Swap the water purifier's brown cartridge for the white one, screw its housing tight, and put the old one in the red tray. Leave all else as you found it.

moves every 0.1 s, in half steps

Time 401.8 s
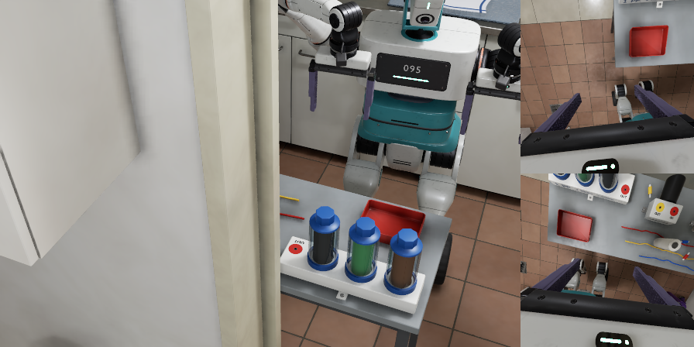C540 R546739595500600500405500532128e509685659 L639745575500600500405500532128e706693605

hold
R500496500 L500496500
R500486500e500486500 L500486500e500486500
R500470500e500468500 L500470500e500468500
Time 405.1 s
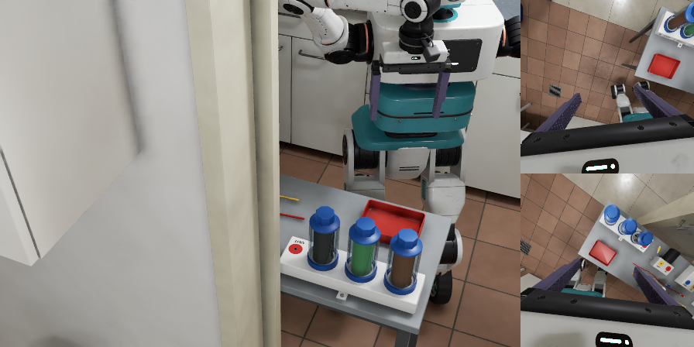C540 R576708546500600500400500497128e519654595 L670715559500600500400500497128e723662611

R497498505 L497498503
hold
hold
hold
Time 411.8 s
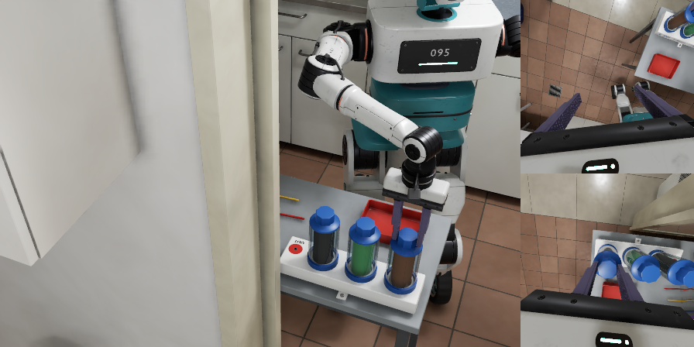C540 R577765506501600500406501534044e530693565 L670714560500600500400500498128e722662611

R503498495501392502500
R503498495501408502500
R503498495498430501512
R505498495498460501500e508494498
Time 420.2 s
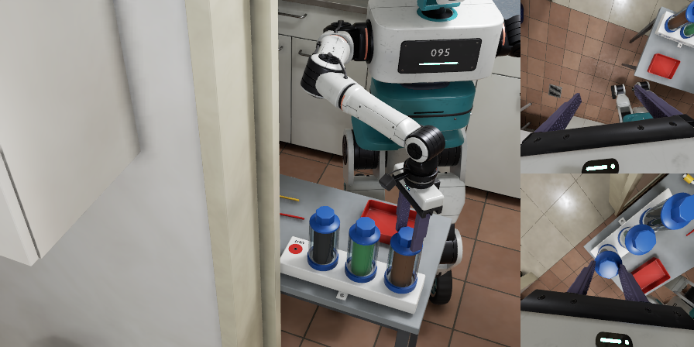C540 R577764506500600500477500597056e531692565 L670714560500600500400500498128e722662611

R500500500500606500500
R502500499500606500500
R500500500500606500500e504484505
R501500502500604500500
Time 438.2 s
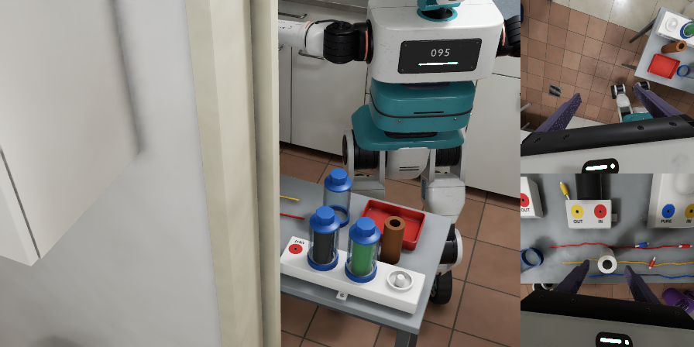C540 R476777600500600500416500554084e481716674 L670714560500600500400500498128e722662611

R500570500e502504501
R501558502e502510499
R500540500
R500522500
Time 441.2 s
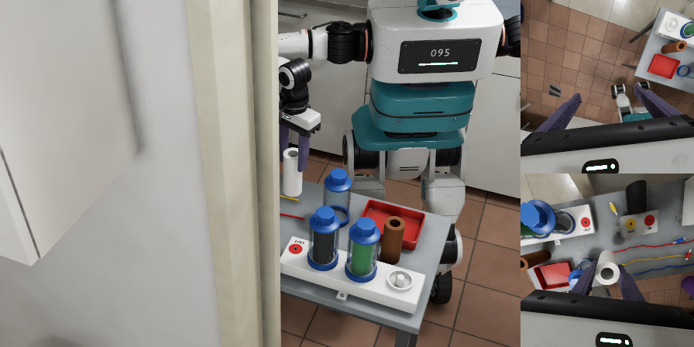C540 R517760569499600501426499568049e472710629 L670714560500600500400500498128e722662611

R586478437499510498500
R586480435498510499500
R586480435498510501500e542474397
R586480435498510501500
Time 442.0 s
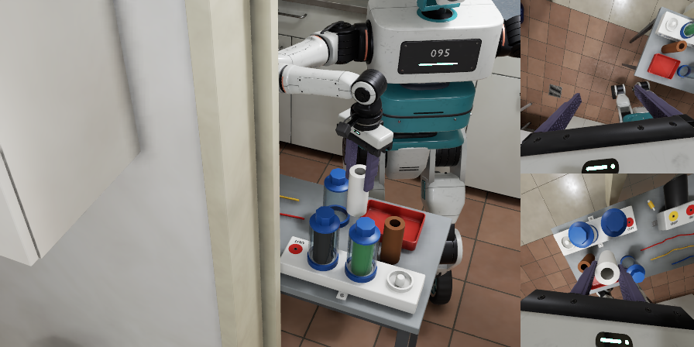C540 R555752540500600501438499578049e494700584 L670714560500600500400500498128e722662611

R582490429498510501500
R581494427498508501500
R579498426498508499500e585486449
R569508427498508499500
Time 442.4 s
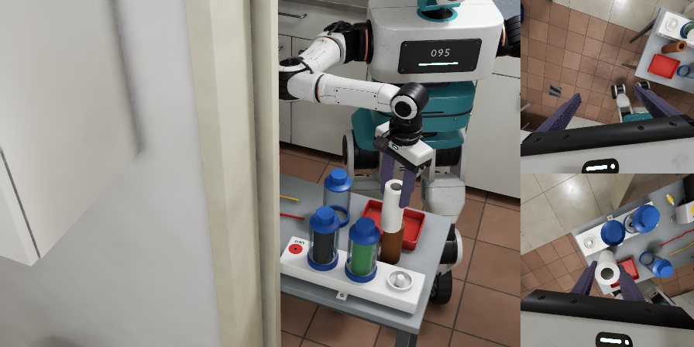C540 R573751524500600501444499583049e513698570 L670714560500600500400500498128e722662611

R555516429498506499500
R531530441498506501500
R509544452
R491562455498504499500
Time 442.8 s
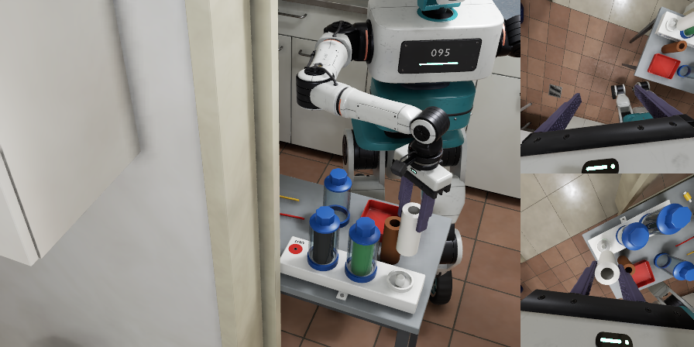C540 R579759511499600501447499585049e527700564 L670714560500600500400500498128e722662611

R482576457498506499500
R486570471
R493550483
R496524495
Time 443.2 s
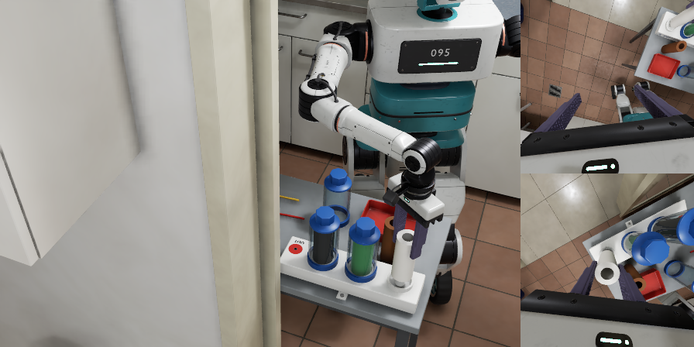C540 R577772506500600500449500586049e528707563 L670714560500600500400500498128e722662611

R498508499
hold
hold
R501508502
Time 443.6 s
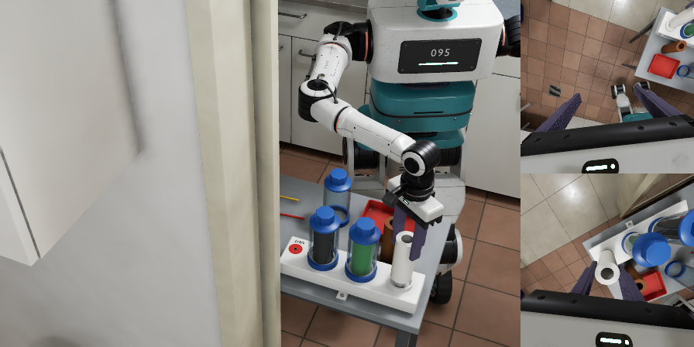C540 R577773506500600500449500586049e528707563 L670714560500600500400500498128e722662611

R501518502
R500524500
R500524500
R500522500
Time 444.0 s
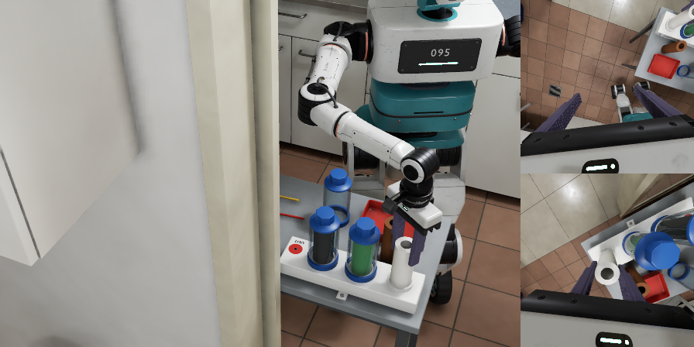C540 R577778506500600500449500586049e528710563 L670714560500600500400500498128e722662611

R500518500
R500510500
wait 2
R500504500500500500520
hold
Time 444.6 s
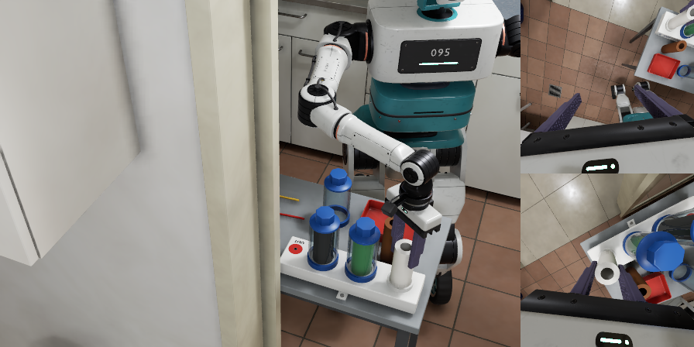C540 R577779506500600500449500586049e528711563 L670714560500600500400500498128e722662611

hold
hold
hold
hold
hold
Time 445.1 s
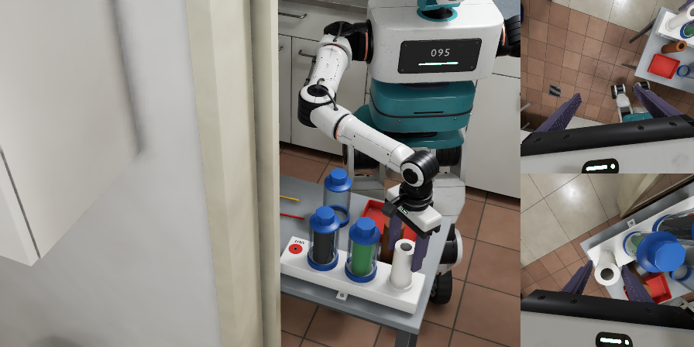C540 R577780506500600500449500586069e528711563 L670714560500600500400500498128e722662611

hold
R500496500
R500476500500496500500
R500450500500490500500
R497422505500482500500
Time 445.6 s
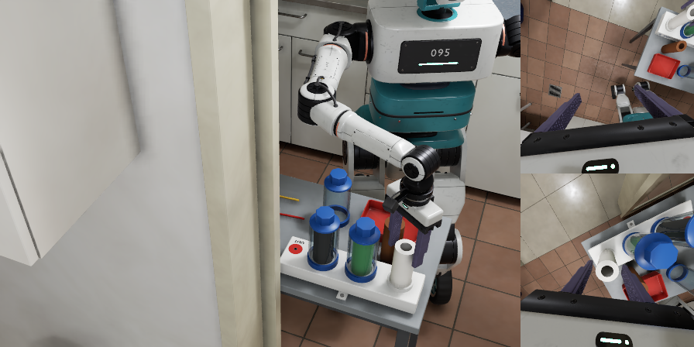C540 R577774506500600500446500584069e528708563 L670714560500600500400500498128e722662611

R495406512500476500508
R488414530500474500500
R482434555502474499500
R470460577502472499500
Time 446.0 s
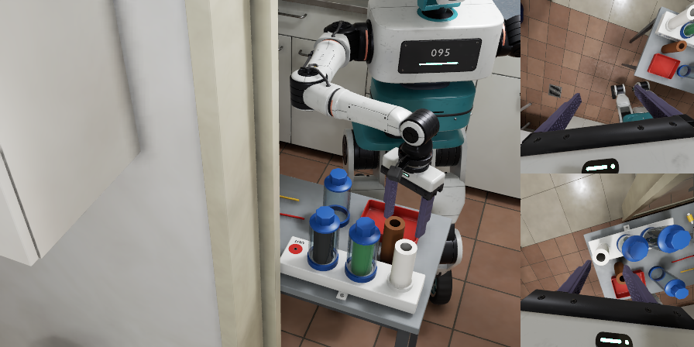C540 R574756513500600500431500572077e522700566 L670714560500600500400500498128e722662611

R464480593502468499500
R458494601502466501500e417498546
R458504601502466501500e424500548
R455512600502468499500
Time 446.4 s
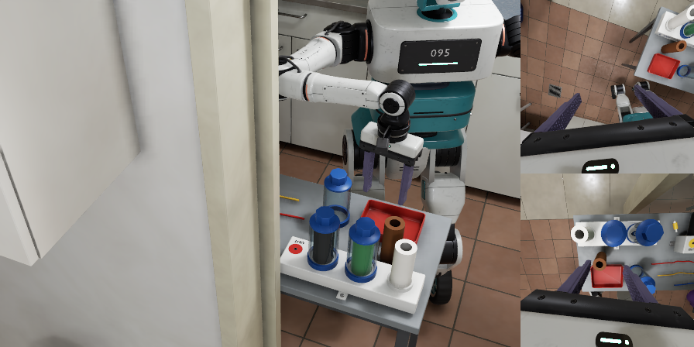C540 R565754534500600499415500552077e504699576 L670714560500600500400500498128e722662611

R451516599502468499500
R446520598502468501500
R446522596504470501500
R447522594504474499500
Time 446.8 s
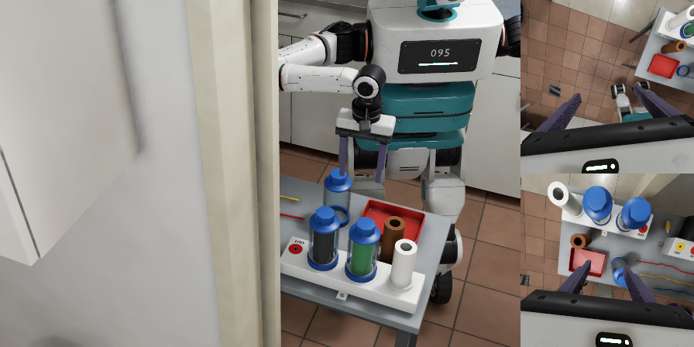C540 R554757556500600499405500530077e488703590 L670714560500600500400500498128e722662611

R450522589502478499500
R462518571502486501500
R474512549
R486508525
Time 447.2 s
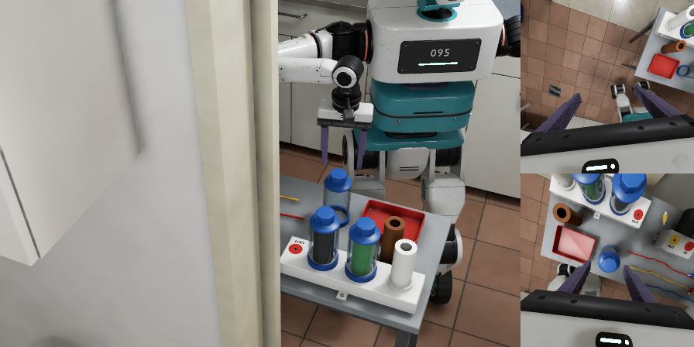C540 R546761571500600499402500520077e479706604 L670714560500600500400500498128e722662611

hold
hold
hold
R501516502500500500490
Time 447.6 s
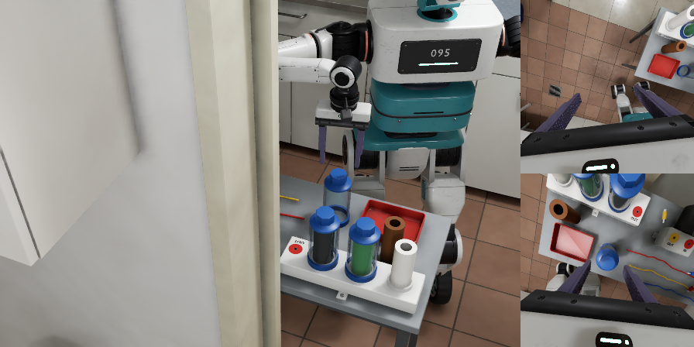C540 R545761572500600500402500520077e479707605 L670714560500600500400500498128e722662611

R502534506
R501546504
R501548502
R500540500e499504504
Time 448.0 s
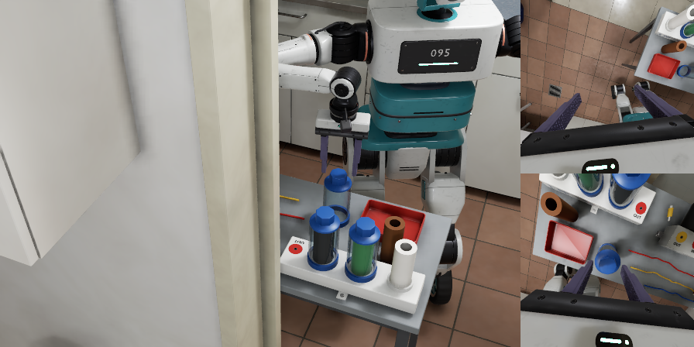C540 R545771573500600500402500520067e478710606 L670714560500600500400500498128e722662611

R500530500
R500516500
R500506500
hold
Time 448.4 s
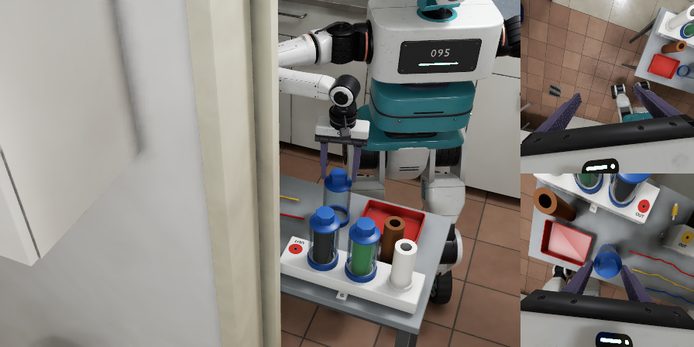C540 R545775573500600500402500520067e478710606 L670714560500600500400500498128e722662611

hold
R500500500500500500464
hold
R500502500
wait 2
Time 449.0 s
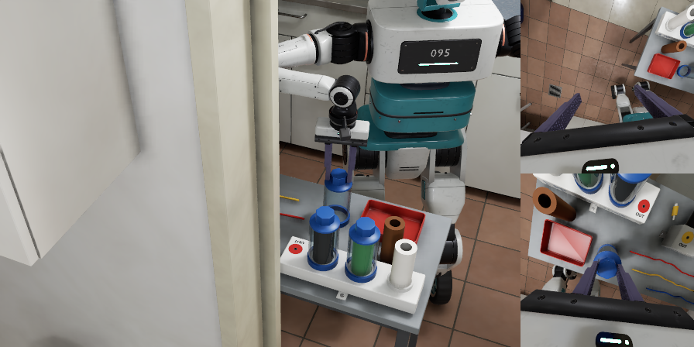C540 R545775573500600500402500520045e478710606 L670714560500600500400500498128e722662611

hold
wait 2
R500478500
R500454500500496500500
R504430493500494500500
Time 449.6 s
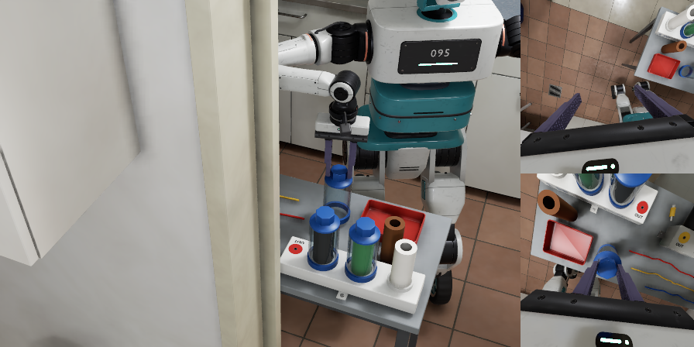C540 R545770573500600500402500519044e478709606 L670714560500600500400500498128e722662611

R510414485500492500500
R522410473500490500500
R529414463500490500500
R537422452500490500500e542458443
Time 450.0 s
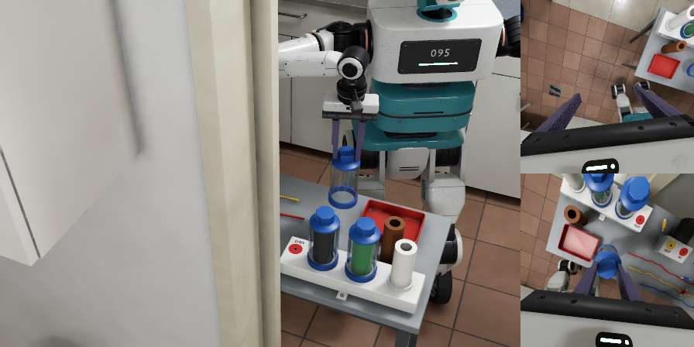C540 R549751567500600500401500512044e483702598 L670714560500600500400500498128e722662611

R544432442500490500500
R549440437500488500500e555456443
R553448431499488498500e557450453
R554456427498488499500e562444460
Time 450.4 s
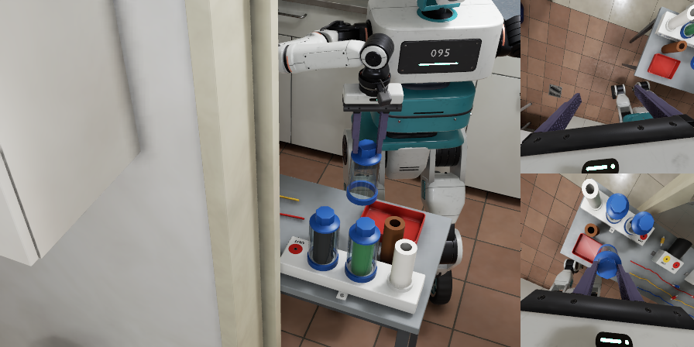C540 R560737553500600502400500503044e496692585 L670714559500600500400500497128e722662611

R556460426498488501500e566450461
R555464422498488501500e569452466
R552468419498488499500e574462467
R549468416498490499500
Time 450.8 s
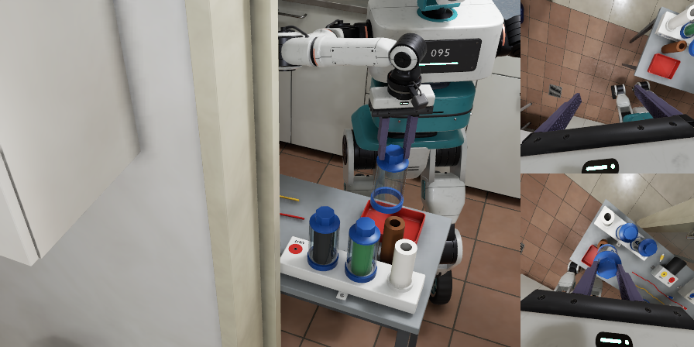C540 R572729536500600502400500494044e512682576 L670714560500600500400500498128e722662611

R542472413498490499500
R532480412496490501500
R516492415496492501500
R498508419498494499500
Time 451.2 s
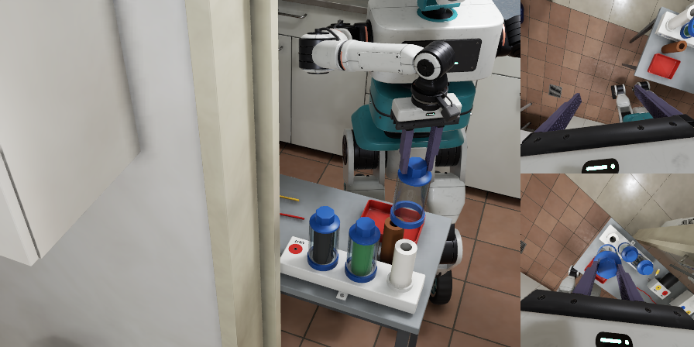C540 R579724518500600501401500486044e530680569 L670714560500600500400500498128e722662611

R486522427498494499500
R485532448498496501500
R492534471
R495522489
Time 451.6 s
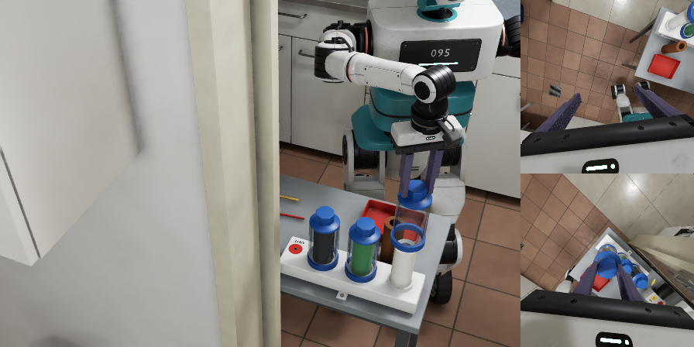C540 R577730506500600501401500483044e537684566 L670714559500600500400500498128e722662611

hold
hold
R500500500
R500504500
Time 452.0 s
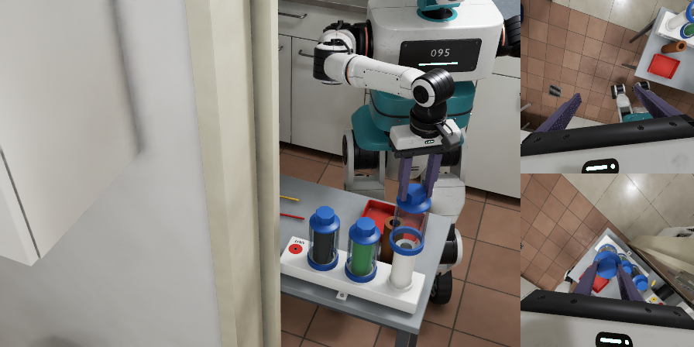C540 R577731506500600500401500484044e537684566 L670714560500600500400500498128e722662611

R500524500
R500548500
R500578500
R500596500
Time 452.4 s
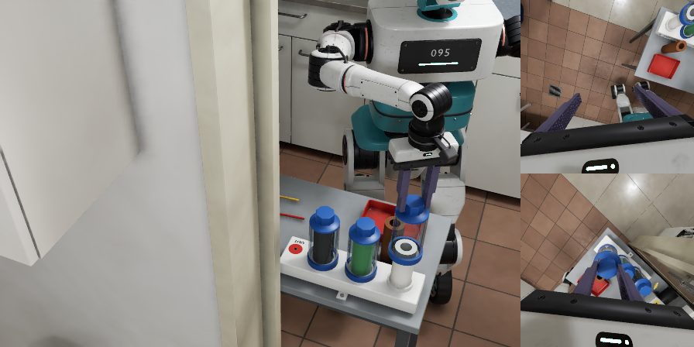C540 R577742506500600500401500484044e533689565 L670714560500600500400500498128e722662611

R501594502
R501578502e485526498
R501554502e491518498
R500532500
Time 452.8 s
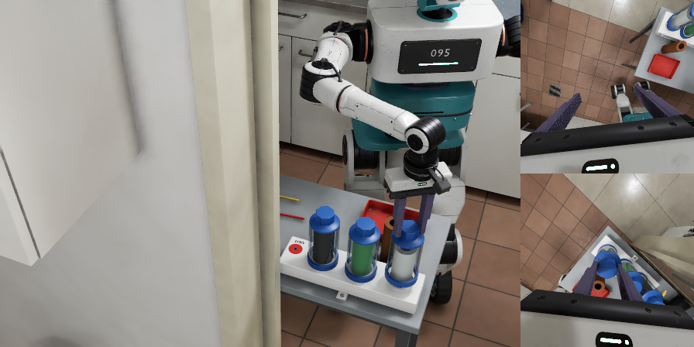C540 R577759506500600500401500484044e529696564 L670714560500600500400500498128e722662611

R500522500
R500518500
R500510500
R500502500
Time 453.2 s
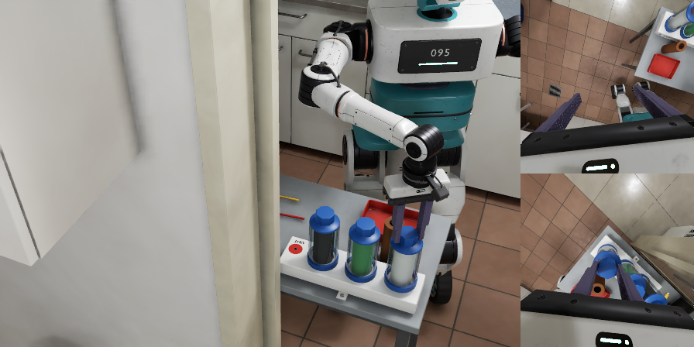C540 R577763506500600500401500484044e529698564 L670714560500600500400500498128e722662611

hold
hold
R500502500500528500500
R499502498500558500500
R499502498500582500500
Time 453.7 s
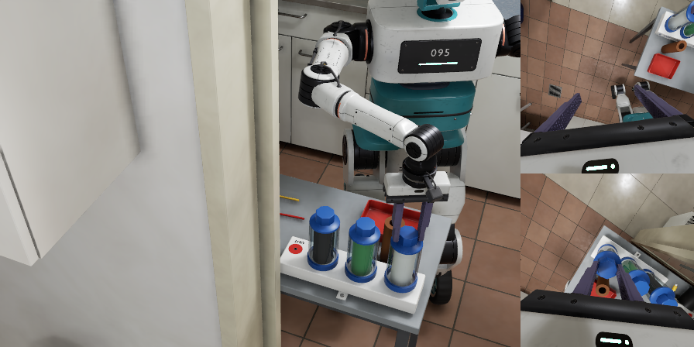C540 R577763506500600500400500505044e529698564 L670714560500600500400500498128e722662611

R499502498500598500500
R499502498500606500500
R500502500500608500500
R500502500500606500500e501488502
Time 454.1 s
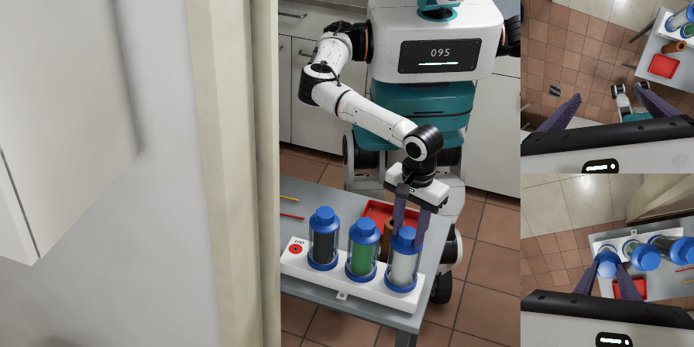C540 R577763506500600500433500574044e529698564 L670714560500600500400500498128e722662611

R500502500501606502500
R500502500501608502500
R500502500500608500500
R500502500500606500500
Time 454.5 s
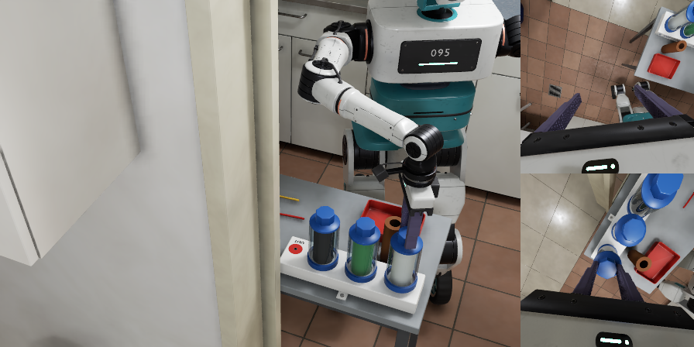C540 R577763506500600500509500600044e529696564 L670714560500600500400500498128e722662611

R500502500502606499500
R500502500502608499500
R500504500502608499500
R500504500502608499500e505486503
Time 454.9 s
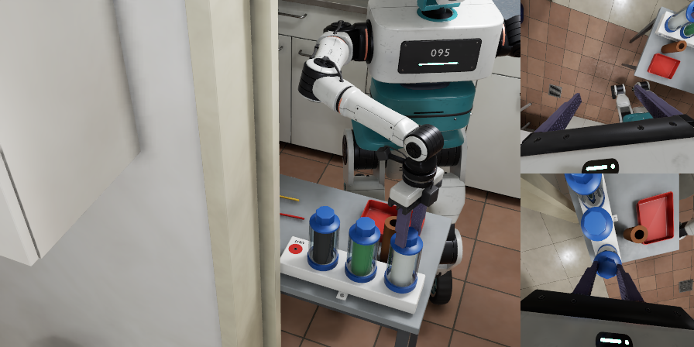C540 R577764506500600499579500561044e529694564 L670714560500600500400500498128e722662611

R500504500502608499500
R500504500502606499500
R500504500502606499500
R500504500502608499500
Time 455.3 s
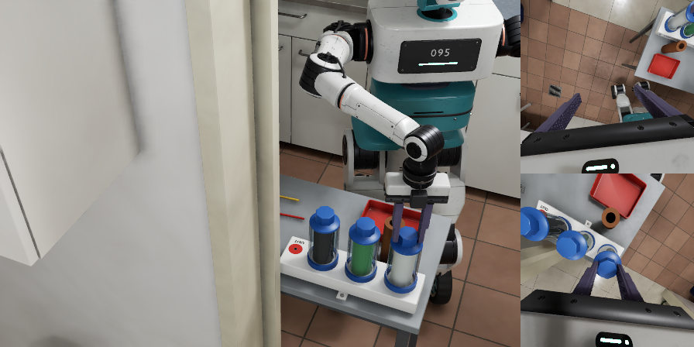C540 R577764506500600500599500484044e530692565 L670714560500600500400500498128e722662611

R500504500502608499500
R500504500502608499500
R500504500499608498500
R500504500499606498500
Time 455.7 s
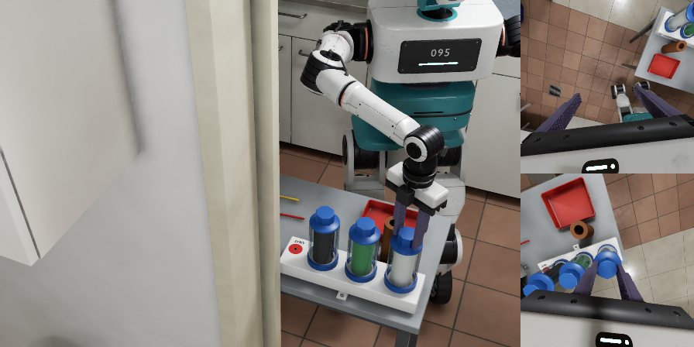C540 R577764506499600500555500416044e531690565 L670714560500600500400500498128e722662611

R502504499499606498500
R502504499499608498500
R502504499499604498500e505486503
R502504499499588498500
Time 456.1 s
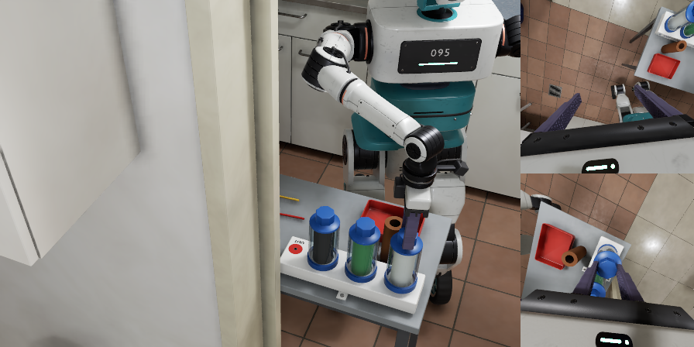C540 R577764506500600500477500403044e532688566 L670714560500600500400500498128e722662611

R502504499500568500512
R502504499500538500500
R500504500499512498500
hold
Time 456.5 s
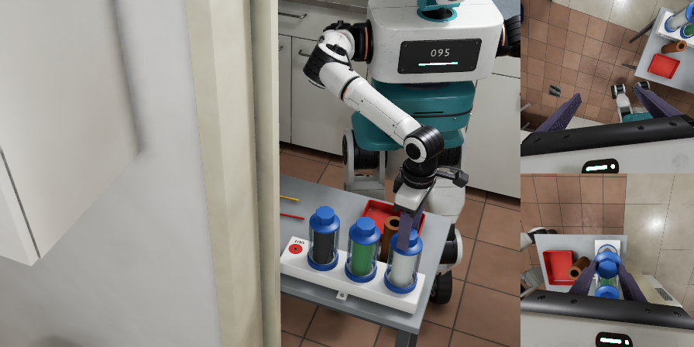C540 R577764506500600500447500415056e533687566 L670714560500600500400500498128e722662611

R499500498500500500500
hold
hold
hold
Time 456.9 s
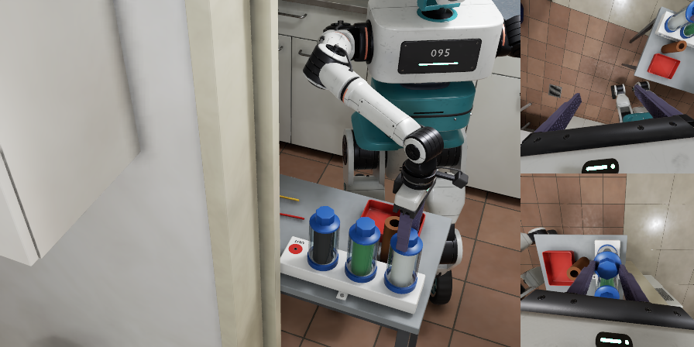C540 R577764506500600500447500415056e533687566 L670714560500600500400500498128e722662611

R500500500500474500500
R500500500500446500500
R500500500500424500500
R500500500500408500500
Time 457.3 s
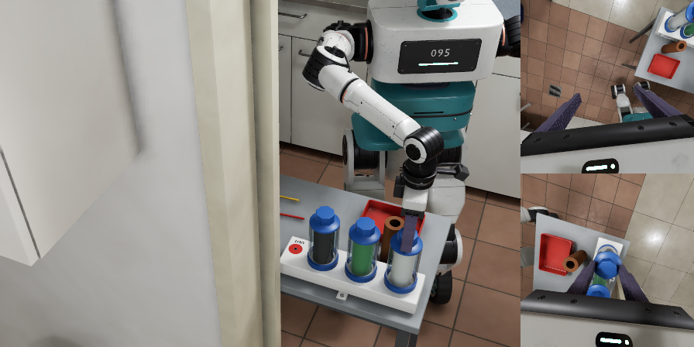C540 R577764506500600500481500402056e532688565 L670714560500600500400500498128e722662611

R500500500500402500500
R500500500499402498500
R500500500499402498500
R500502500498400501500
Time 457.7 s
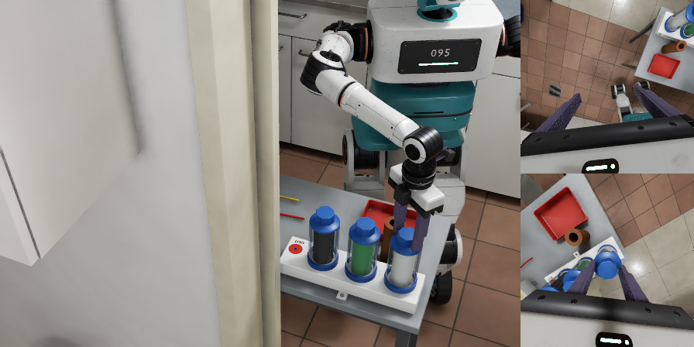C540 R577764506500600501553500415056e531691565 L670714560500600500400500498128e722662611

R500500500498400501500
R500500500500400500500
R500500500500400500500e498502501
R500500500500402500500
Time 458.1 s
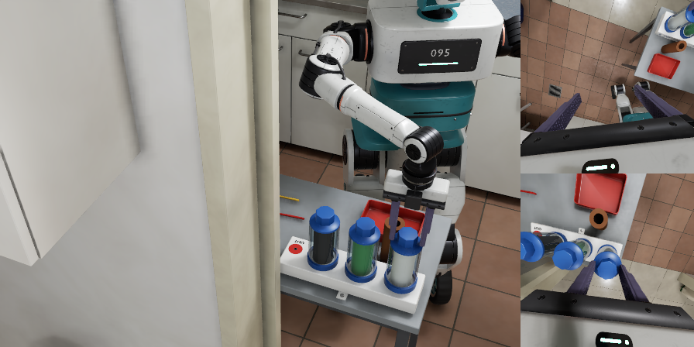C540 R577765506500600500597500476056e530692565 L670714560500600500400500498128e722662611

R500500500500402500500
R500500500500400500500
R500500500500400500500
R500500500500400500500
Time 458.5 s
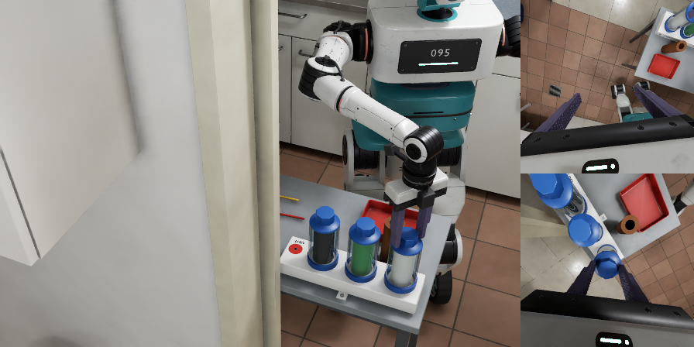C540 R577764506500600500587500550056e530694564 L670714560500600500400500498128e722662611

R500500500500400500500
R500500500500402500500
R500500500500402500500
R500502500500404500500
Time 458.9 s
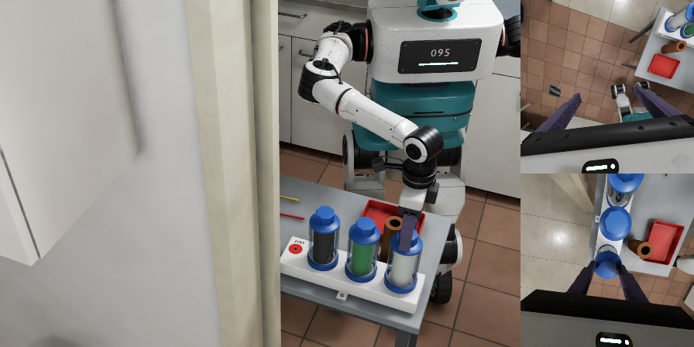C540 R577764506500600500528500596056e529696564 L670714560500600500400500498128e722662611

R500502500500416500500
R500500500500436500474
R500498500500462500500
R500500500500482500500
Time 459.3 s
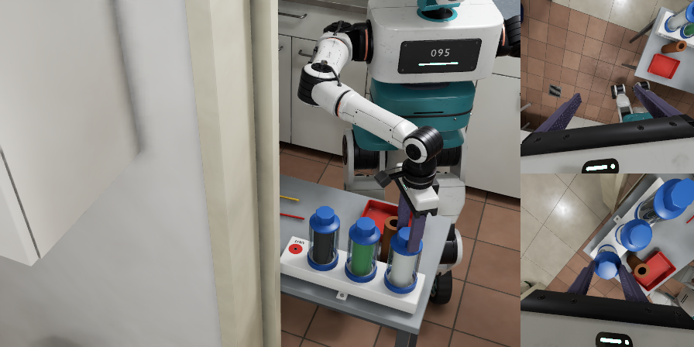C540 R577764506500600500479500598056e529697564 L670714560500600500400500498128e722662611

hold
hold
hold
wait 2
R500500500500526500500e504492499
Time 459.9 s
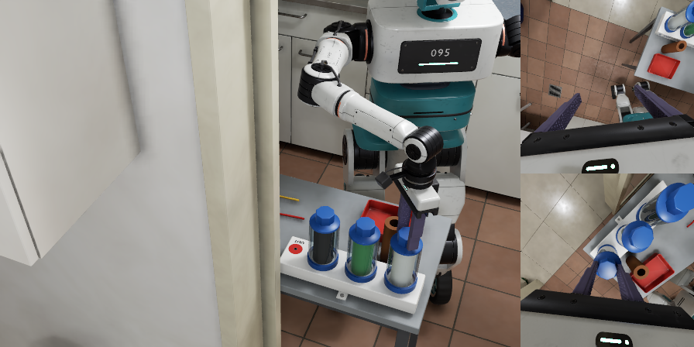C540 R577764506500600500477500597045e529697564 L670714560500600500400500498128e722662611

R500500500500554500500
R500500500500576500500
R500500500500590500500
R500500500500598500500
